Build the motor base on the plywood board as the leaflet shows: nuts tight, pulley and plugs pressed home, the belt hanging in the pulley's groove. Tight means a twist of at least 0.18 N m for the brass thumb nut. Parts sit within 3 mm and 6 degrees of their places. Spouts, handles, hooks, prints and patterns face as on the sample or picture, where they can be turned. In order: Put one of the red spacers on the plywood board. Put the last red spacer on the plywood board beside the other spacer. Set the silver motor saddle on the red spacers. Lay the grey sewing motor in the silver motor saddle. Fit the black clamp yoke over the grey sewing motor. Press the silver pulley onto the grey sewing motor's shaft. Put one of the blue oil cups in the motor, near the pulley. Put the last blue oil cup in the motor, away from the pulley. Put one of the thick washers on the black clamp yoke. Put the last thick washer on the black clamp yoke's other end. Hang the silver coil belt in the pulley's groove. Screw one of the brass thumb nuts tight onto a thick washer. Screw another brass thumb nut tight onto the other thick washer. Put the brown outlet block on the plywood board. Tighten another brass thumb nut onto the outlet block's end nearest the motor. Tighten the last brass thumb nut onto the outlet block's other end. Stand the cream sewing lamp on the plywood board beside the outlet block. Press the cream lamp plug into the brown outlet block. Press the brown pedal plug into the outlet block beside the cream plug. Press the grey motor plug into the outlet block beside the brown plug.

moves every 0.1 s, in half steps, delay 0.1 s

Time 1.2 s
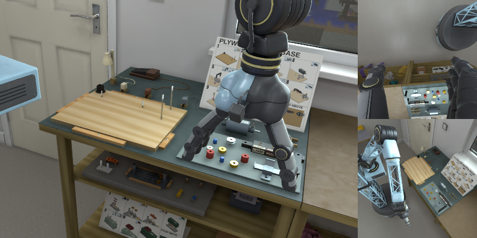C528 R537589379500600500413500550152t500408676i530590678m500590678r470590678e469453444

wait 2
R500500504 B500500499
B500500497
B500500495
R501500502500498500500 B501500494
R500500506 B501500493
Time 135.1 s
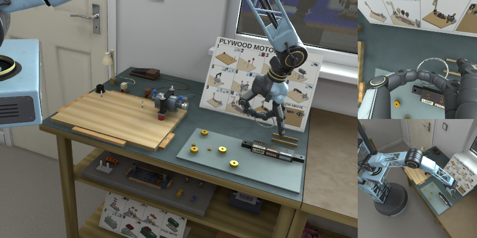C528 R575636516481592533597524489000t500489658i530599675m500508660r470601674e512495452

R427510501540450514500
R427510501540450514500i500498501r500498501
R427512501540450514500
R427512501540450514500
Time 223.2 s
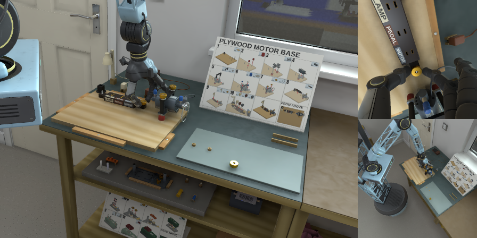C528 R478644548511599512566484573026t500473675i530596676m500522677r470608671e448467507

R499472498500496500500
R499474498500472500500
R501486497498446501500i500507497m500502500r500504497
R504496499498432501500t500500501i500516491m500502501r500508495
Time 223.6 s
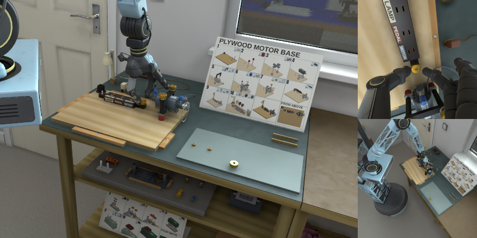C528 R478640548509599513555484582027t500473675i530597676m500523677r470608670e449464503

R504498499501430502500i500516490m500502501r500506496
R502500499501430502500i500512492r500511491
R502502499501434502500i500512491m500501500r500509492
R500512500500460500500i500511491m500501500r500509492
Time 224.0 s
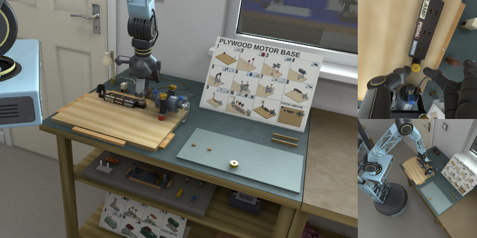C528 R478639548500599516501484599029t500473676i530616664m500525678r470618662e467465492

R500520500500486500500i500508493r500506495
R498522501
R502520499
R501512497i500501499
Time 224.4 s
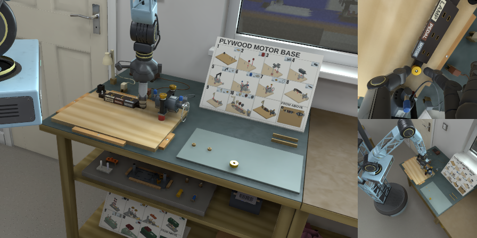C528 R478643548499599515494485599030t500473676i530624658m500525678r470624657e469468492

hold
hold
hold
Rt500502500m500499500
Rt500505500m500496500
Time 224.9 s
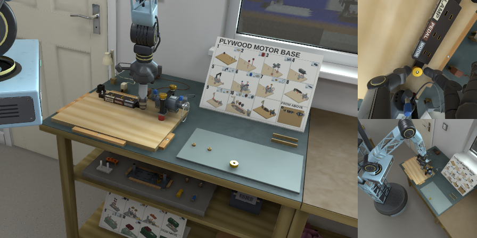C528 R478644548499599516495484599029t500473676i530624657m500525678r470624657e469469493

hold
Rt500500501m500496500
Rt500499500m500496500
Rt500506498m500494498
Rt500518493i500495505m500478490r500495504
Rt500528488i500493506m500463481r500493506
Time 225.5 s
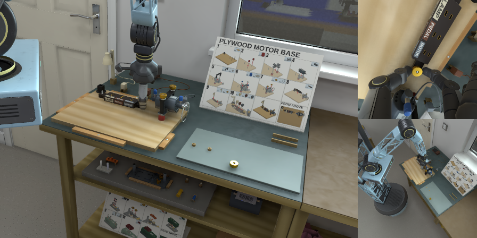C528 R478644548500599516495484599023t500475676i530624657m500521678r470624657e469469493

R500500500500506500500t500530486i500493506m500459477r500492506
R501498502500530500500i500492506r500492506
R499498503500554500500i500492506m500459477r500492506
R499498503502566499500i500492506r500492505
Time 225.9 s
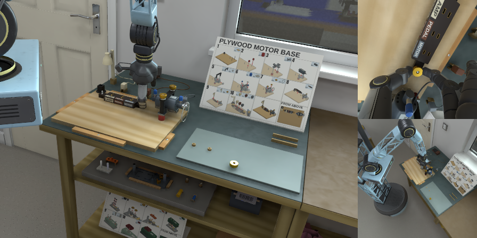C528 R478644548501599515504485599018t500478675i530616664m500520677r470616664e467469495

R499498503502566499500i500492505r500492505
R499498503502544499500i500492505r500492505
Rr500492505
Ri500494503r500492505
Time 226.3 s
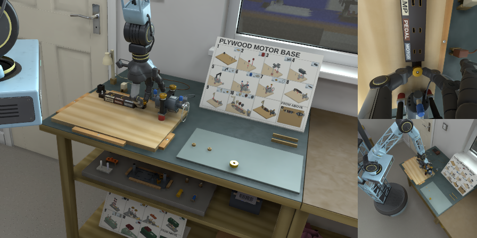C528 R478645548507599514543485589019t500478675i530606671m500520677r470606671e456467502

hold
R501498502500506500500
R501498502502518499500i500496502
R501498502503530501500
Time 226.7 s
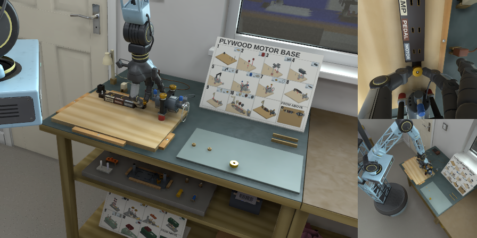C528 R478644548507599513544485589019t500478675i530600674m500520677r470598675e455467503

R501498502503524501500i500496502
R499498503
hold
hold
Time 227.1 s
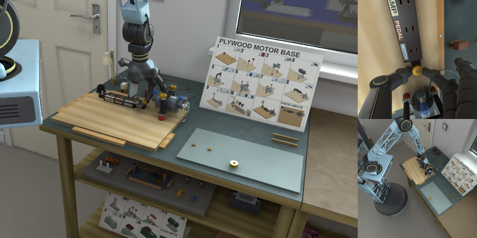C528 R479644547509599513555485582018t500478675i530596676m500519677r470598675e453467504

Rt500515494m500478491
Rt500500501i500501500m500499500
R496498506500502500500t500499500m500501500
R497498503
Rt500501499i500499500
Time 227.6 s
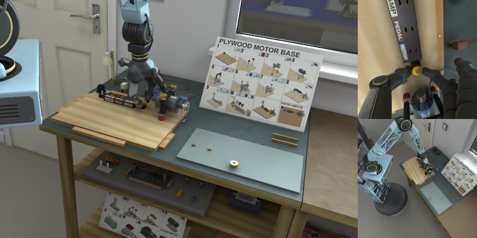C528 R479644548509599513556485582022t500475676i530597676m500521678r470598675e452467504

Rt500501499m500501500
Rt500499499m500503500
hold
Rm500501500
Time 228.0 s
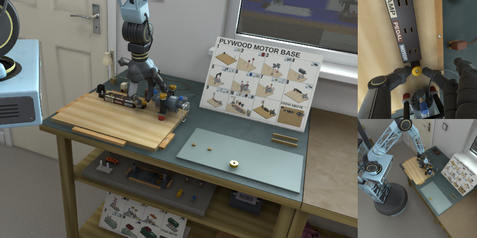C528 R478644548509599513556485581026t500474676i530596676m500523677r470598675e452467504

Rt500500499
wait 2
R500480500t500497500i500508496m500504500r500508496
R500456500t500496501i500517490m500505500r500515491
R499426498t500496501i500520488m500505500r500518488
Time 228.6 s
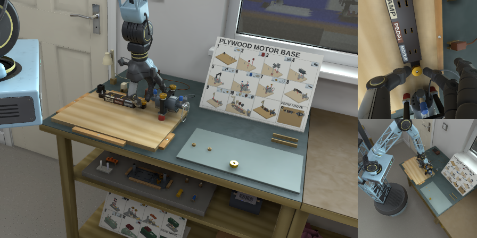C528 R478643548509599513556485581028t500473675i530598675m500524677r470600675e451466504

R499408498i500516489r500515489
R505398496i500512491r500511491
R514402486i500508493r500508493
R536434460498502501500t500499500
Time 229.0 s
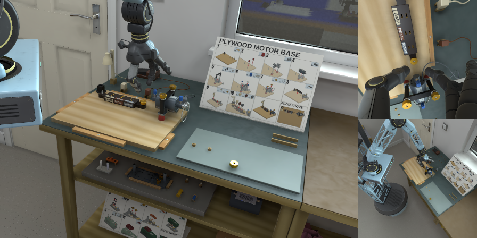C528 R479624548509599513556484581036t500469676i530619662m500529678r470619662e446453492

R559474437497502503500i500502498
R571504426495502504500i500504496
R574516423495502504500r500501499
R572520421
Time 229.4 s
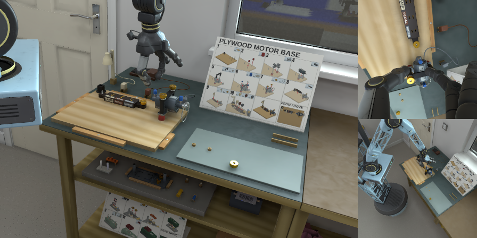C528 R489616536508599511557486581037t500469676i530621660m500529678r470624657e452447480

R574520421496500501500
R574520421494502502500
R573520423i500505496
R571520424497502503500
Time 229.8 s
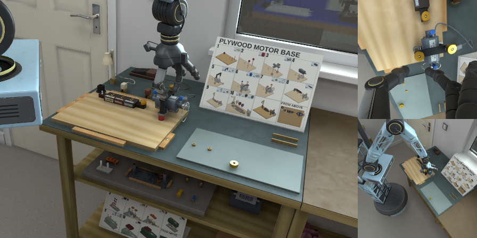C528 R505621519506599508558490581037t500468676i530622660m500529678r470625657e465450471

R573520423497502503500i500502498
R574520423496502501500
R573520423496502501500
R573520423496502501500
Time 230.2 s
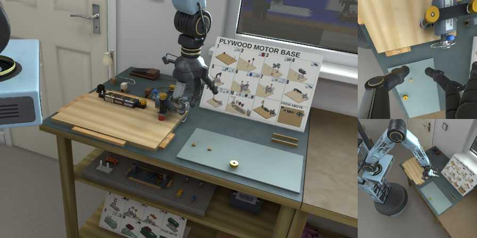C528 R520625502504600506559493580037t500468676i530625657m500529678r470625657e477454461

R572520421496502501500
R573520423496502501500
R571520424496502501500
R571520424496502501500
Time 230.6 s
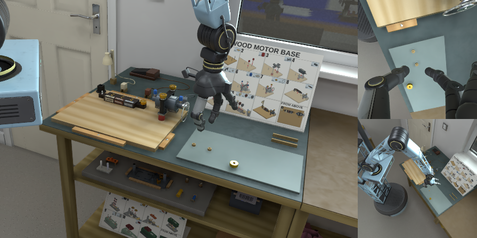C528 R536629486502600504560496580037t500468676i530625657m500529678r470625657e487459451

R573520423496500501500
R569520425496500501500
R561524432496502501500e537534459
R539530458
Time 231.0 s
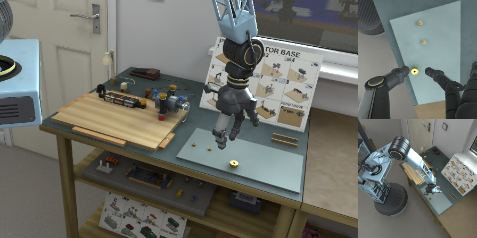C528 R551634469500600501561499580037t500468676i530625657m500529678r470625657e496466441

R515536483
R504524499
hold
hold
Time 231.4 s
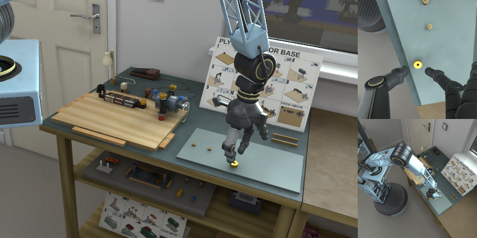C528 R556640464500600500561500579037t500468676i530625657m500529678r470625657e502472438

hold
R499512503
R497526503
R497534503
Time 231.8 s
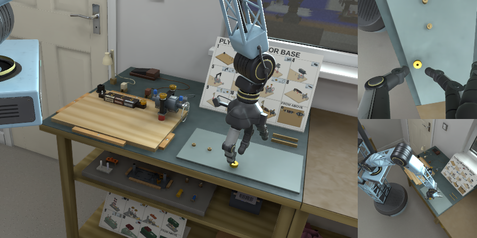C528 R556641464500600500561500579037t500468676i530625657m500529678r470625657e502473438

R499532503
R500524500
R500516500
R500510500
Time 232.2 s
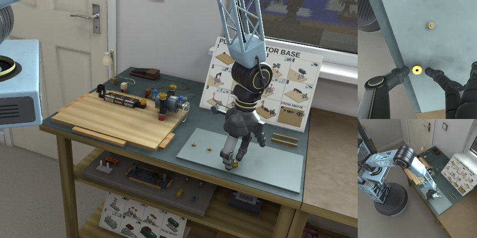C528 R556648464500600500561500579037t500468676i530625657m500529678r470625657e505477440

hold
hold
Rt500503500m500498500
Rt500504500m500496500
hold
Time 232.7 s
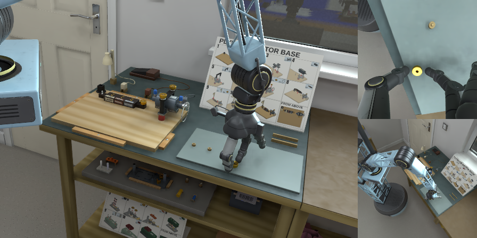C528 R556649464500600500561500579037t500469676i530625657m500529678r470625657e505478441

Rt500504500m500496500
Rt500504500m500496500
Rt500504500
Rt500504500m500496500
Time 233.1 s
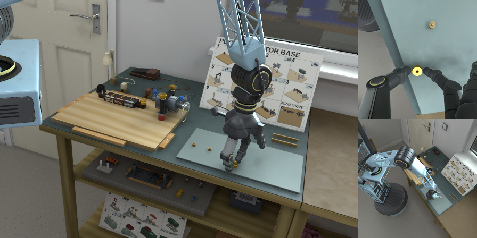C528 R556649464500600500561500579029t500472676i530625657m500524678r470625657e505478441

Rt500504500m500496500
Rt500504500
Rt500501500m500500501
Rt500507498i500497503m500490497r500497503
Rt500514495i500493506m500479491r500494505
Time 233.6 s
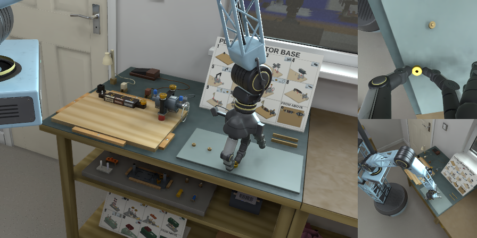C528 R556649464500600500561500579023t500475676i530625657m500521678r470625657e505478441

Rt500519493i500493506m500472487r500493506
Rt500518493i500492506m500474488r500492506
R500490500t500519493i500492506m500474488r500492506
R500470500i500492506r500492506
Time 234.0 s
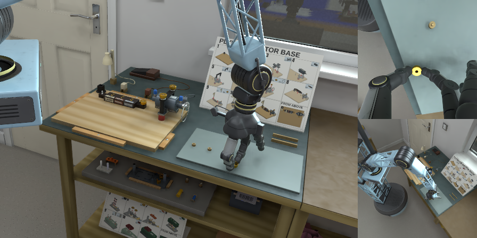C528 R556649464500600500561500579019t500476675i530617663m500519677r470618663e505478441

R498442501i500492505m500473488r500492505
R494418502i500492505r500492505
R479414517i500493504r500492505
R455428538i500493504r500492505
